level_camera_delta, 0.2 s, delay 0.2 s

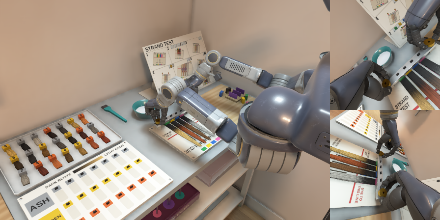R 123 635 994, 1 100 0, -95 1 -32, 17, tips 13 30 124, 25 62 126, 6 61 125, -10 40 63, -21 40 57. L -5 636 869, 1 100 -1, 55 -1 -83, 17, tips 16 -29 125, 24 -61 125, 6 -63 125, -10 -40 62, -21 -39 56. Base. Camera 692, 2 56 83, 100 -3 0

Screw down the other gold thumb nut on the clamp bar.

R500500499500592501485t506521494i497487496m500491496r500500496l500500497 L500500500501592500485t500481494i498510496m500510496r500499496l500500497 B500500500
